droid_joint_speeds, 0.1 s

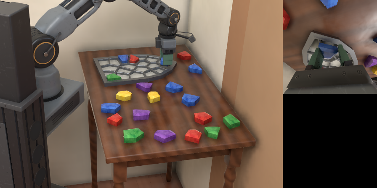R joints 31 52 74 0 53 29, 542 -292 830, 0 -1 -100, -87 -50 0, 46. Torso joints 460. Base. Camera -1126 -833 1680, 81 31 -50, 38 -93 3

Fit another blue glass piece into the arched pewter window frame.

[0.00, 0.06, -0.02, 0.00, -0.04, 0.01, 0.59, 0.000, 0.000, 0.000, 0.00]
